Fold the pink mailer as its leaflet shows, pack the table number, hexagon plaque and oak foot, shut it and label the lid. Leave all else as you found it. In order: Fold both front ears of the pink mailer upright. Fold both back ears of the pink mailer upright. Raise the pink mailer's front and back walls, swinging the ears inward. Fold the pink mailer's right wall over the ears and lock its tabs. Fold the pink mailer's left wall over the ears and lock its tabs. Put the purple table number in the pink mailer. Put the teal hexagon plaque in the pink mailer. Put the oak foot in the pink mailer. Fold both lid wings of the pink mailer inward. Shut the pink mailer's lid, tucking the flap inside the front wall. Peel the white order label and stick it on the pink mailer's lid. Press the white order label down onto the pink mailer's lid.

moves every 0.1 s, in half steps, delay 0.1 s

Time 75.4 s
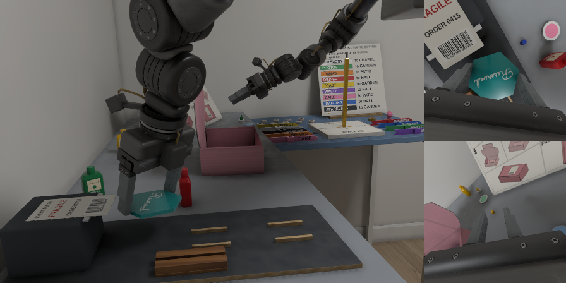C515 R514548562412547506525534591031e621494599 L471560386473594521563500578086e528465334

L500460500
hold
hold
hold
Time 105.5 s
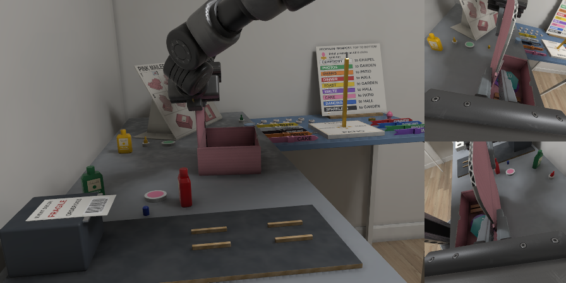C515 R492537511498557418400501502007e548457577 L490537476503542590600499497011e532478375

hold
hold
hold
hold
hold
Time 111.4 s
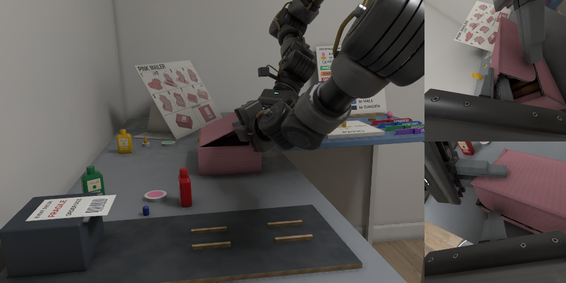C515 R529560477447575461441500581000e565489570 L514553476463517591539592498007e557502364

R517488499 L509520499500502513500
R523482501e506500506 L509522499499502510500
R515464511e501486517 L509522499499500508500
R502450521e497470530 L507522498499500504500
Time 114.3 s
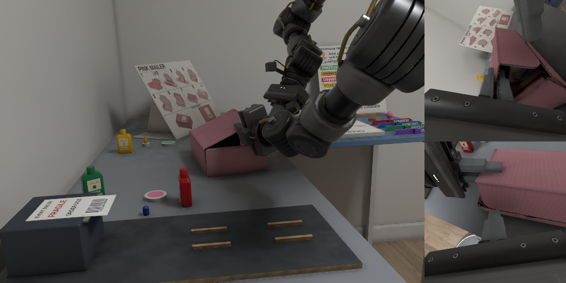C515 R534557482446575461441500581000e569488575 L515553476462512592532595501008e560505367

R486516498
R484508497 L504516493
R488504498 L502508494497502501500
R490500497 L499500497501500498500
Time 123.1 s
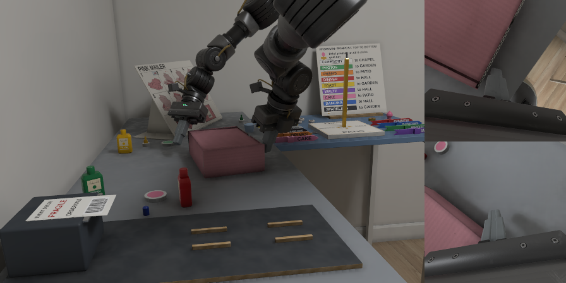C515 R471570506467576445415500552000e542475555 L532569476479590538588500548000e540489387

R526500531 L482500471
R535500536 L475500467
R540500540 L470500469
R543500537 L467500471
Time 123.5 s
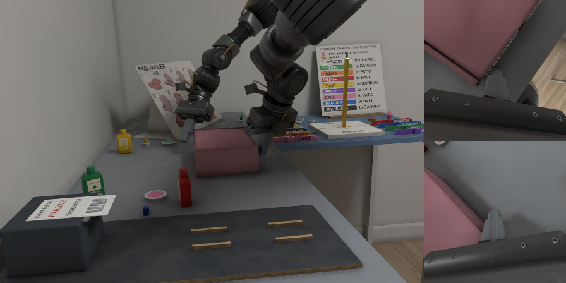C515 R477570513467577445415500552000e546474563 L528570471479590539588500548000e539488383

R541500530 L470500476
R538500520e519488533 L473498479
R519488514e509482524 L488488484
R495470509 L507472490
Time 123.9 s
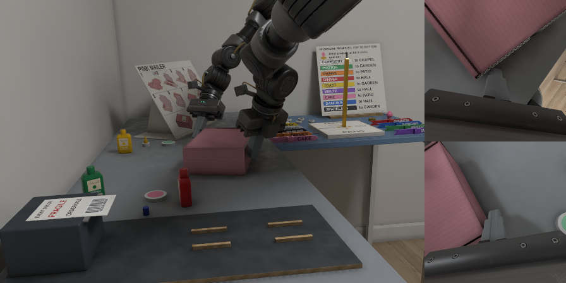C515 R485570519466577445415500552000e552472572 L521569466479590538588500548000e538486378

R484442505 L516444495e483474488
R486416504 L514416496
R492432504 L509430499
R497470501 L504470499
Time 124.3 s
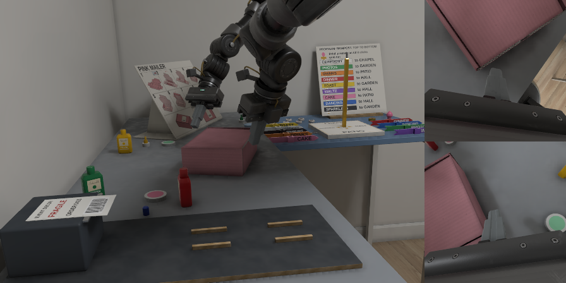C515 R483558521466577445415500552000e552464578 L523558464479590539588500548000e534481375

hold
R498500499
L499500497500500500528
R508496496500496500500 L483500467506500500500
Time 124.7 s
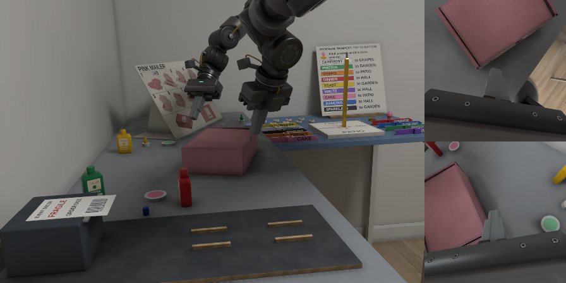C515 R483554521467577445415500552000e552461579 L524554464479590539588500548000e533479375

R517492493501492498500 L459500424515500500500
R521490488501490498500 L443498396522500505500
R520490483500488500500 L436498385524500510500e546486362
R521490486500488500500 L437500388521502519500e556488377
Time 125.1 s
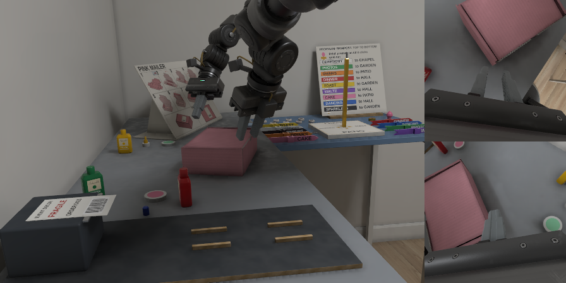C515 R486553520470577444412501548000e552460580 L516554451477586546588497548028e538478356

R521490492501488498500 L438498392519500527500e564492392
R521490494500488500500 L438498392516500536500e568496406
R521492492500488500500 L435500387509500545500
R521492488500488500500 L436500385501500551500
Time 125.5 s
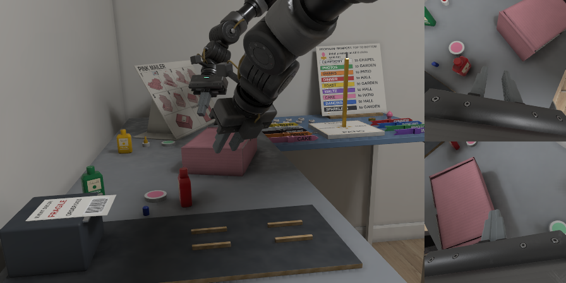C515 R490551518475577441408501540000e552458581 L503554426463573558588507548028e551476333

R519490487500488500500 L435500383494500559500
R520490490500490500500 L434502384486500565500
R519490492500490500500 L436500385476500568500e536520486
R519492492498488499500 L435500389464502573500e522524503
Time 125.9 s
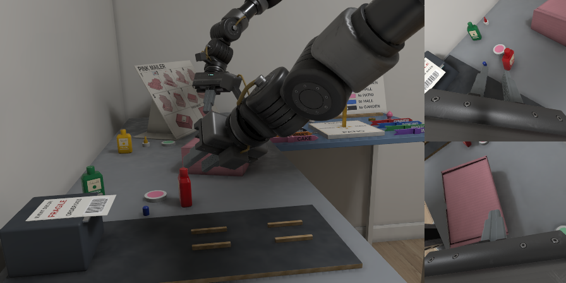C515 R495549515480577440405501532000e553456582 L489554400436554555577545545028e564478322

R519492492498488499500 L430504391457504575500
R518492491500488500500 L430514417455506568500
R515492492500490500500 L432524451455506557500
R511494493499492502500 L436528477459504550500e490576596
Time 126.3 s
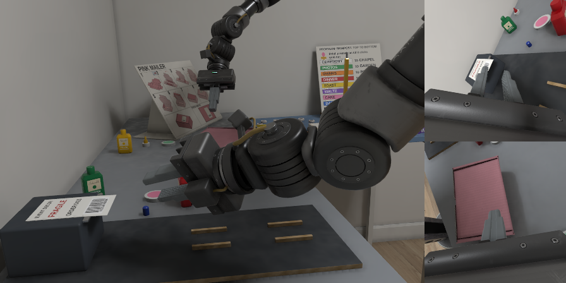C515 R499547513485577438403501524000e552455583 L474555377416529546542588522028e566485326

R507498498 L461520492473502531500e500558573
R504500499500498500500 L489512501
hold
hold
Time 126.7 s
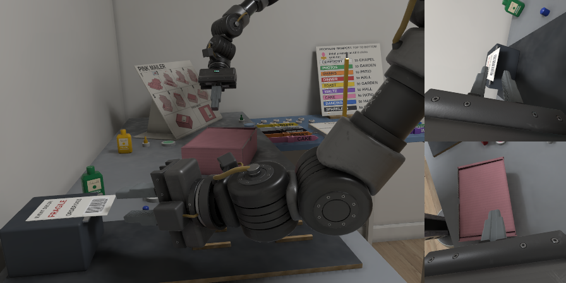C515 R500546513487577437402500520000e552454583 L465558374412518543521598501028e565496340

hold
hold
hold
L499500504
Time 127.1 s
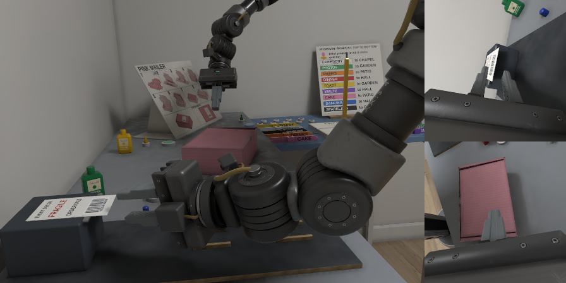C515 R501546512487577437402500520000e552454583 L466559374412518543521598502028e565496340

hold
hold
hold
L475500513
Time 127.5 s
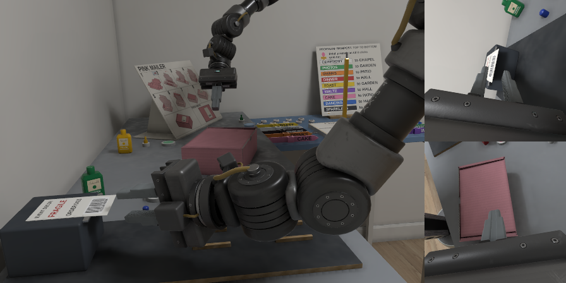C515 R501546512487577437402500520000e552454583 L465559374412518543521598502028e565496340

L452500525
R499500502 L454500527
L469500517
L482500509
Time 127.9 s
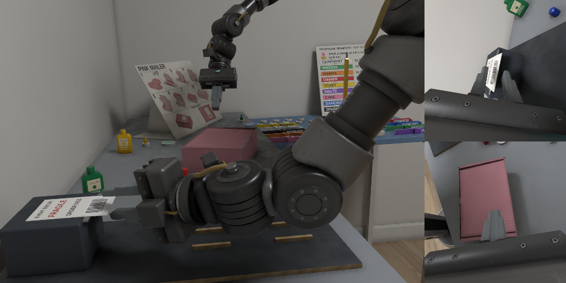C515 R500546512487577437402500520000e552454583 L458559378412518543521598502028e561498348

L491500501
L498500499
hold
hold
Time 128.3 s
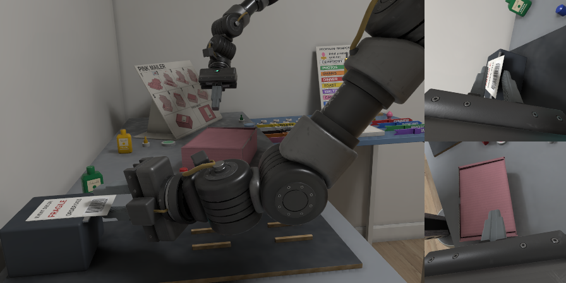C515 R501546512487577437402500520000e552454583 L455559379412518543521598502028e559498351

L500500500500500500472
hold
hold
hold
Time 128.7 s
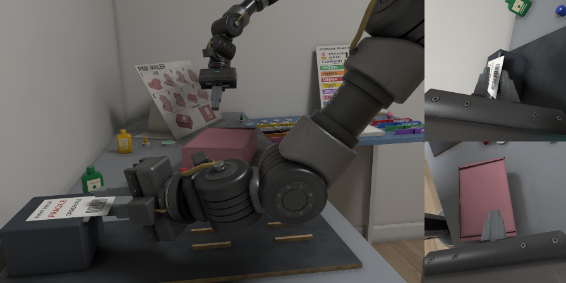C515 R500546513487577437402500520000e552454583 L455559379412518543521598502021e559498351

hold
hold
hold
hold
hold
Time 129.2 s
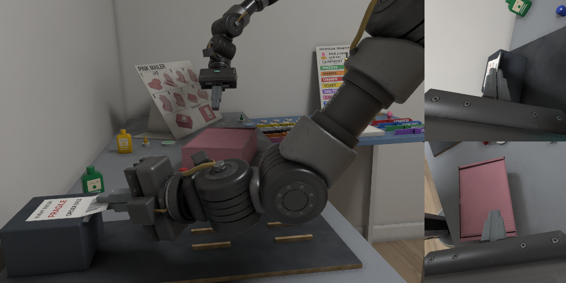C515 R500546512487577437402500520000e552454583 L455559379412518543521598502000e559498351

hold
L500498500
L497486501
L496470501
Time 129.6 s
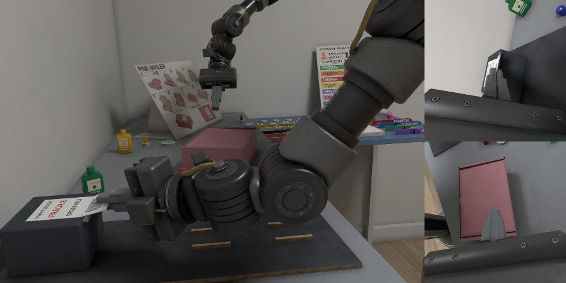C515 R500546512487577437402500520000e552454583 L455559379412518543521598502000e559498351

L490456499
L485448500
L484444499
L484440499
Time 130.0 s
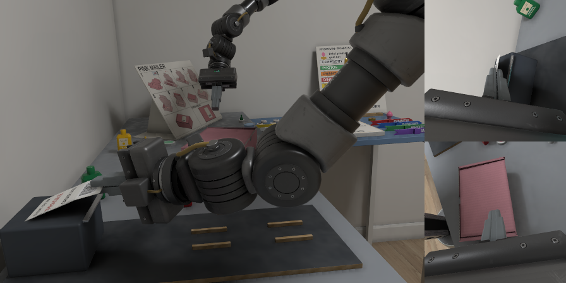C515 R500546512487577437402500520000e552454583 L453551379412518543521598502000e558492342

L492444499
L498452499e494462465
L500470500
hold
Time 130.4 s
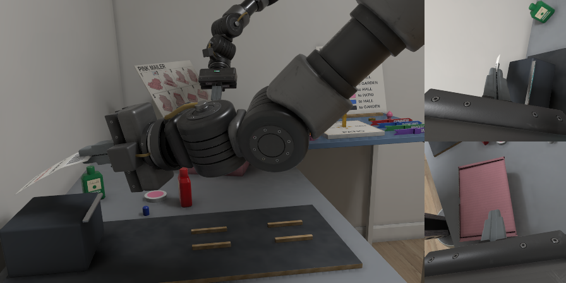C515 R500546512487577437402500520000e552454583 L451539379411518543521598502000e556483334

hold
hold
hold
hold
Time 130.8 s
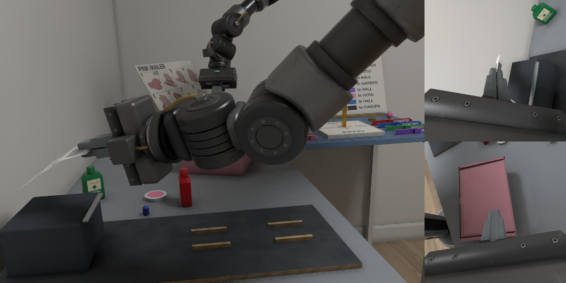C515 R500546512487577437402500520000e552454583 L451538379412518543521598502000e556482333

L501498496
hold
hold
hold
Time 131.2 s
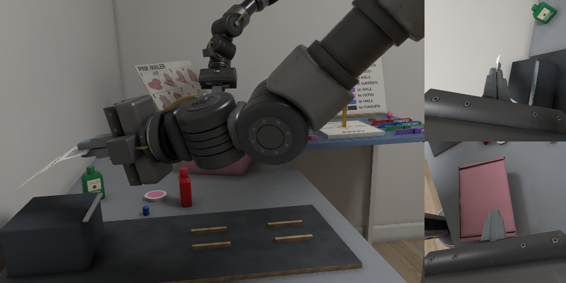C515 R501546512487577437402500520000e552454583 L451537379412518543521598502000e556482333

L525500541500504500500
L547502582498508499500
L556502600498510499500
L554498599498510499500
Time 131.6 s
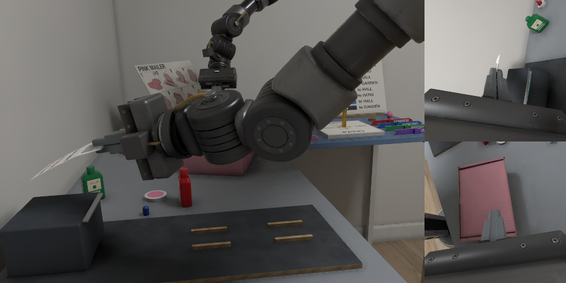C515 R500546512487577437402500520000e552454583 L456538387413519545521598501000e557483332

L554500599498510499500e495510515
L553502597498510499500e493512521
L554502599500510500500e494518525
L554502599500510500500
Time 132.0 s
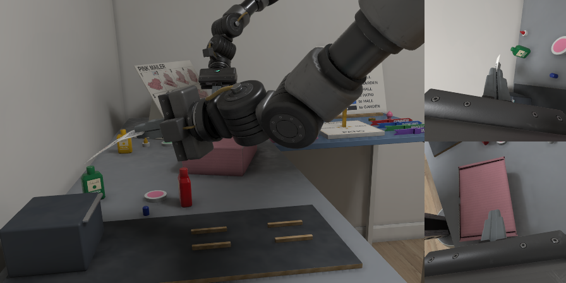C515 R501546513487577437402500520000e552454583 L466538406416520551522598498000e557485335

L556502600500510500500
L554502599500510500500
L553504597500510500500
L553506597500510500500e495526549
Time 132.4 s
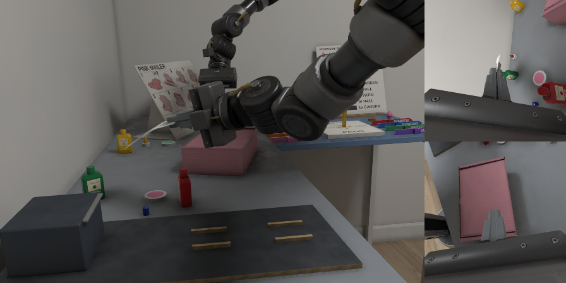C515 R501546512487577437402500520000e552454583 L479538430420520557522598496000e556491343

L555510597500510500500e495528555
L553512597500510500500e500530561
L555514597500508500500e507534565
L555514597499508502500e510534568
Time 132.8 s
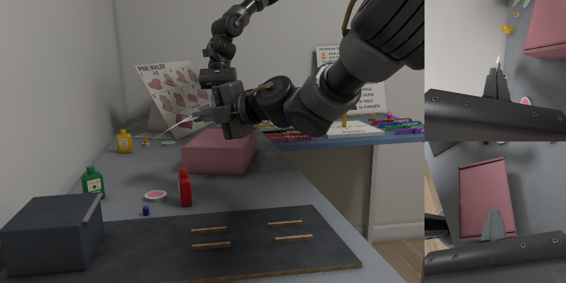C515 R500546512487577437402500520000e552454583 L489540449424520562521598495000e556497354

L554514595501508503500e511532571
L555514597502508501500
L554512595502506501500
L554514595503506499500
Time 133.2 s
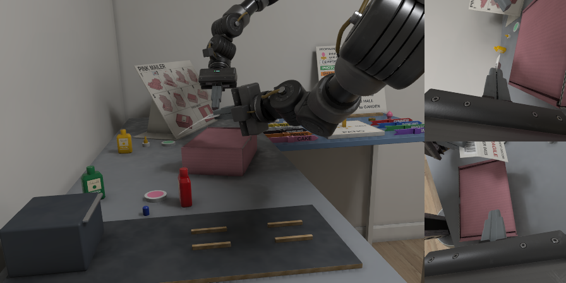C515 R501546512487577437402500520000e552454583 L502543473428519567520598494000e558504370

L553514597503506499500
L549512589503506499500e521516578
L533506555
L511502518
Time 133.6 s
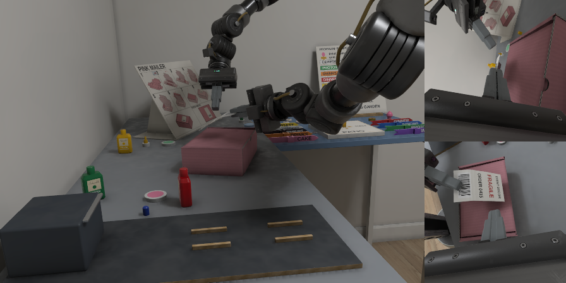C515 R501546513487577437402500520000e552454583 L513546494432518571520598495000e563510387

hold
hold
hold
hold
